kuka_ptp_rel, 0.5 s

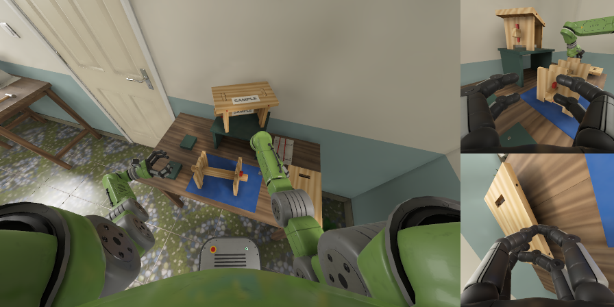R joints -8 -9 72 21 101 137 87, 434 -262 105, -33 -49 -81, 60 56 -58, 0, tips 18 -3 146, 18 6 147, -18 -24 125, -18 -22 150. L joints 46 22 10 38 138 -142 35, 506 303 174, 42 -91 0, -91 -42 0, 56, tips 18 36 136, 18 -36 136, -18 -36 136, -18 36 136. Torso joints 783. Base. Camera 104 1 837, 55 -1 -83, -1 -100 0

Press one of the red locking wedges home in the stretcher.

R: PTP_REL {A1 1.24, A2 -0.46, A3 -7.69, A4 -0.29, A5 -3.21, A6 -15.06, A7 -8.18}
R: GRIP(0.5)
L: PTP_REL {A1 -0.01, A2 -0.15, A3 0.20, A4 0.18, A5 0.11, A6 -0.03, A7 0.28}
L: GRIP(55.9)
SET_torso({t1 -1.2})
